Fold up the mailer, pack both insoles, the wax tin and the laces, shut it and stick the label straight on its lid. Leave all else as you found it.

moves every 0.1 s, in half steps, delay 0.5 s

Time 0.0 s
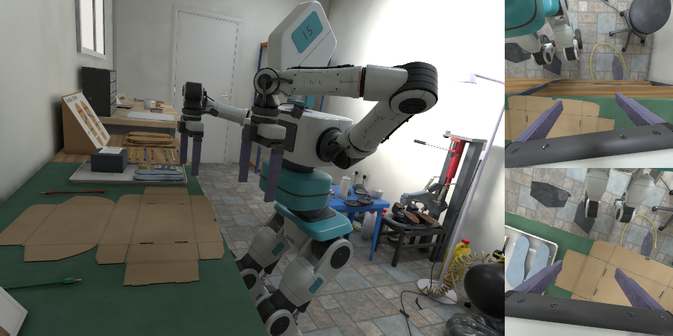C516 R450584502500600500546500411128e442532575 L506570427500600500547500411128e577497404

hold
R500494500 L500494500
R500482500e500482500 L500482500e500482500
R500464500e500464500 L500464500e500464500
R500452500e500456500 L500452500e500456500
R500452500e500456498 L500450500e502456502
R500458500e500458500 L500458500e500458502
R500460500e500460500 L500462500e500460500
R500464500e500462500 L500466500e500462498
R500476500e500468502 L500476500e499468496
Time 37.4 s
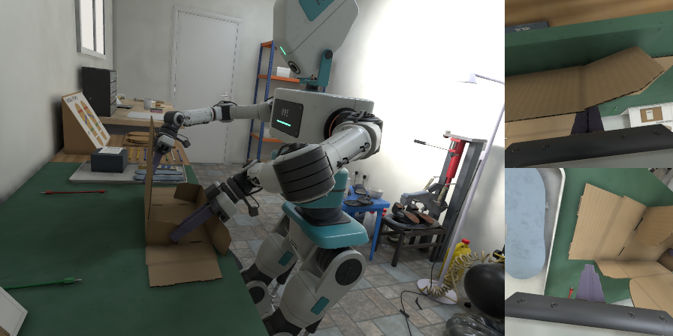C516 R412601498479582446546460421000e472540593 L457604419428564475533500406002e521537366

R573506484527512508500
R562504467531516509500
R552502451531516509500
R532502436519510505500
R515504423
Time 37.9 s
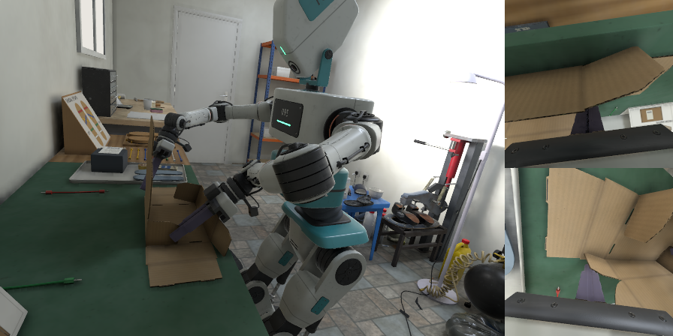C516 R418602487475584451545466418000e467539587 L457604419428564475533500406002e521537366

R496504417
R477504438
R481502465
R495500493
R512500530
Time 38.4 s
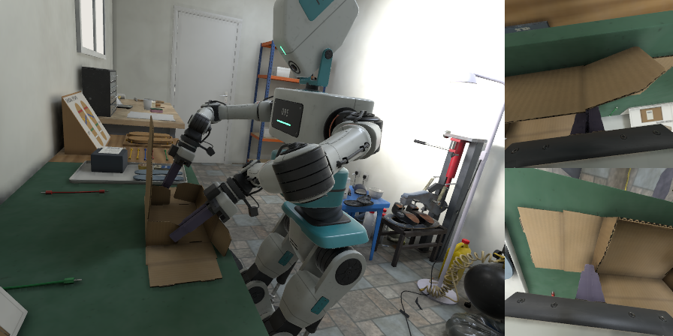C516 R434602476462590477535491407000e456540563 L457605419428564474533500406003e520537367

R519502561
R502504581
R481498586
R485468558500502498500
R501440520501510496540
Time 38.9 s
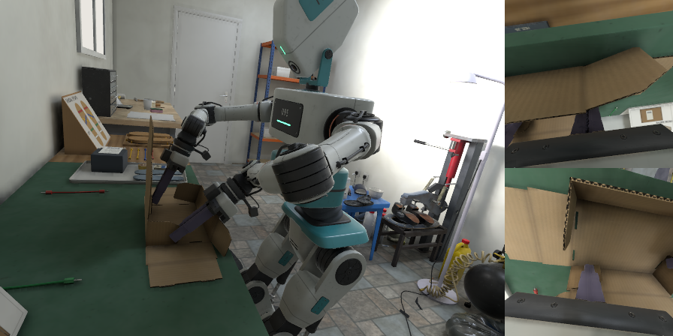C516 R431602465464590477536491407000e455540555 L457605419428564475533500406002e520537367

R508440503498538488540
R506450501495566479540
R508458501494578475540
R514464498494580475540
R527478498494580475540
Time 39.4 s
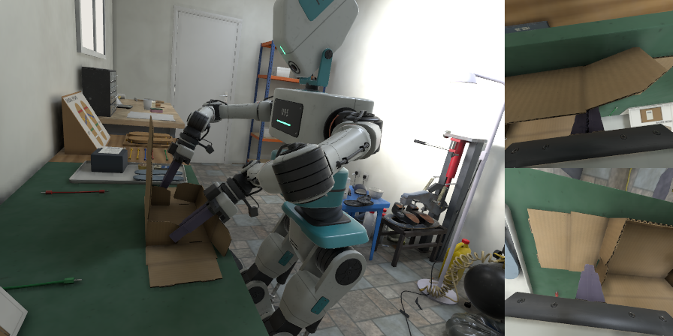C516 R432597484463590476535490407000e459536574 L457605419428564475533500406002e520537367

R537494497494580475534
R541508496494580475500e493500467
R539514496493578477500e497504481
R533514497495570479500e497492490
R529514496495558481500e499490496
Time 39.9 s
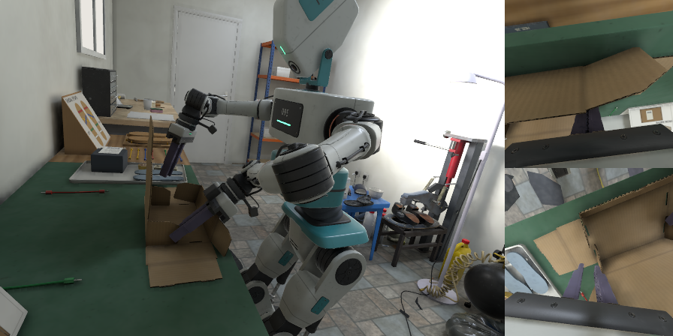C516 R435585484471595491477484404036e456532564 L457605419428564475533500406002e520537367

R521512497496542487500e500504498
R512508498497528492500
R506504499499514494500
R500502498
R498502500500500500500
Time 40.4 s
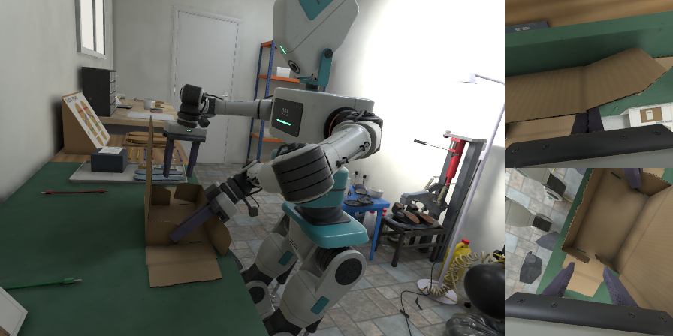C516 R446586483492600500413493451070e454531557 L457605419428564475533500406002e520538367

hold
R496504497 L504524501503502492490
R493508495
R487514492
R481516491
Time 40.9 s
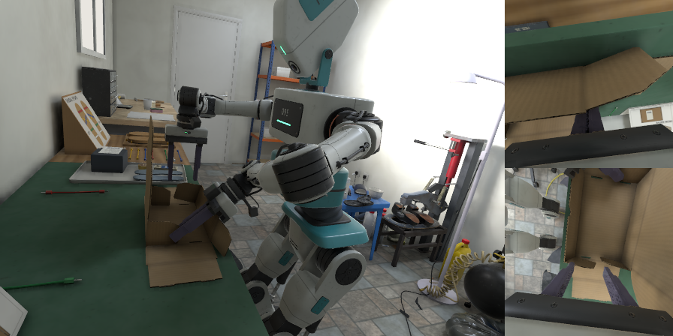C516 R449587483498600499405498468070e454533557 L457605419428564475533500406002e520537367

R477516491
R475516490
R475516490
R479516493
R484516496 L504524501503502492528
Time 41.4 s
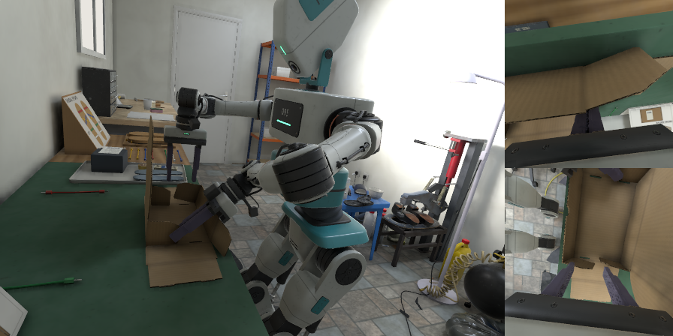C516 R447589482497600499405497468070e454533556 L457605419428564475533500406002e520537367

R492516497
R498516500
R498516500
L498502500
L508468503504502486500
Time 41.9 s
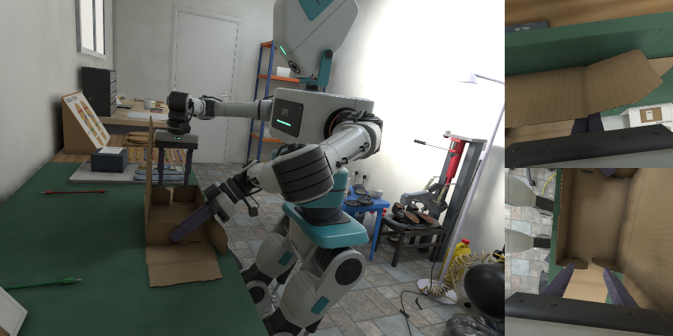C516 R442592480498600499405498468070e454534554 L457605419428564475533500406002e520537367

L518434505507500477470
L525420506511500463500
L534424505515500454500
L553444500517500450500
L574468493518500448500
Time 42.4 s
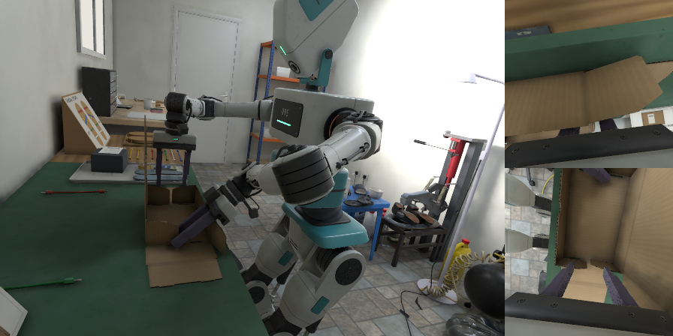C516 R441593480498600499405498468070e454535554 L458606420430568476533500405030e521535366

L585486488518500446500
L589498487518500446500
L587512488517500450500
L578528489514500458500
L550556491508500473500
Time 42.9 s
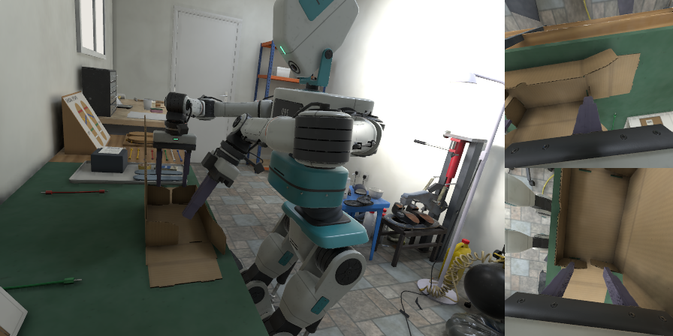C516 R441593480498600499405498468070e454535554 L467589421456589485532500405000e526520362

L515578492e503528496
L463564489
L422538482
L412518491
L420506508
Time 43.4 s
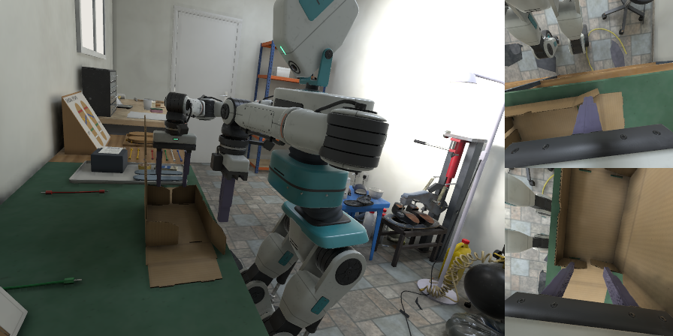C516 R441593480498600499405498468070e454535554 L490589418500600500532500405000e535520357

L431500530
L444500548
L464502563
L483502576e452498539
L511502574e467494532
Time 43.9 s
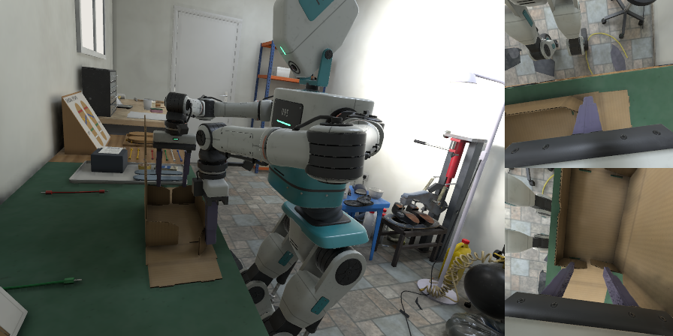C516 R441593479498600499405498468070e454535554 L480603415506600502532500405000e528526361

L531500565
L523502538502500500500
L503502507
L482502469
L469502433
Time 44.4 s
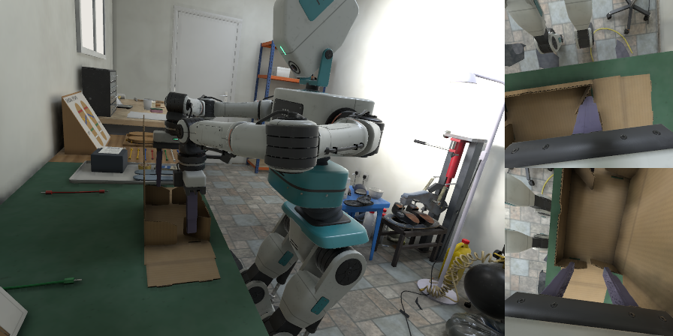C516 R441593479498600499405497468070e454535554 L468603429505600501532499405000e513526372

L489502411
L516502405
L518500406498500502500
L507500408
L501502411496500501500
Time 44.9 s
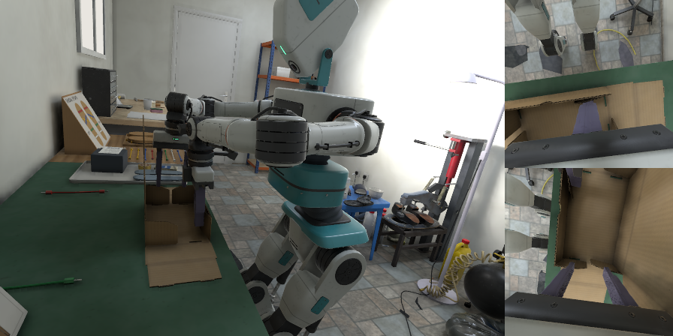C516 R441593479497600499405497467070e454535554 L469603433505600501532500405000e513526372

L501502411496500501500
L503506411495500503500
L505510414e544496478
L509514426498500502500
L511516441498500502500
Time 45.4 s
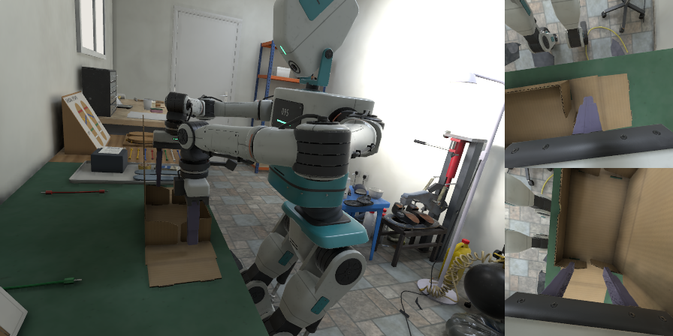C516 R441593479497600499405497467070e454535554 L471603410504600501532500405000e526526362

L510518457
L506514473
L502508486
hold
hold
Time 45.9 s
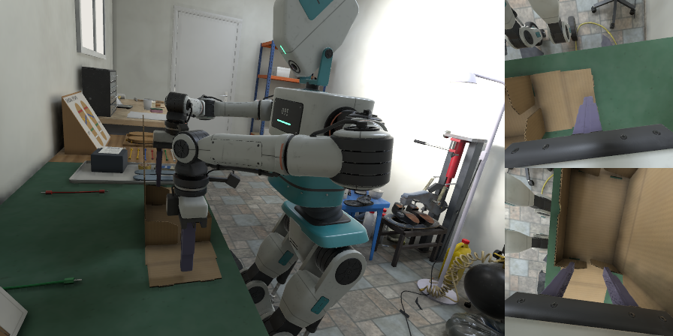C516 R441593479497600499405497467070e454534554 L473605385501600499532498405000e541526355

hold
hold
hold
L500498502
hold
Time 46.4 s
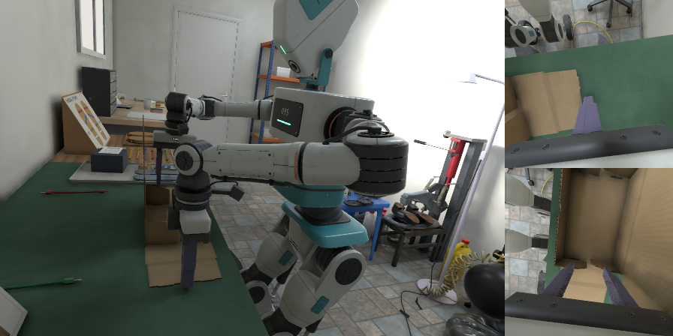C516 R441593479497600499405497467070e454534554 L475607380501600498532498405000e543527354

L498500500
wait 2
L500514502
L499526504
L496522512
L493510517
L494508515
L497510510
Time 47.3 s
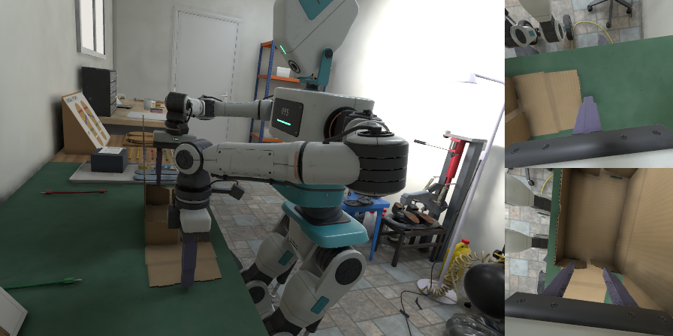C516 R441593479497600499405497467070e454534554 L475607380501600498532498405000e543527354

L497504508
L497496508504500501500
L497486508
L497476510506502503500
L494468513510502503500
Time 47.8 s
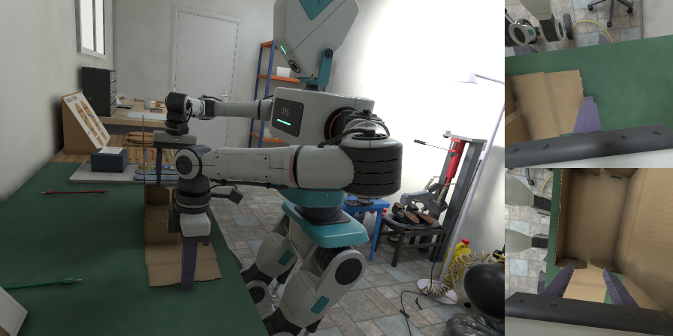C516 R441593479497600499405497467070e454534554 L474610382501600497532497405000e541528355

L493464519512500504500
L490462525514500504500
L487462530517502507500
L486466538521502507500
L486472538523500507500
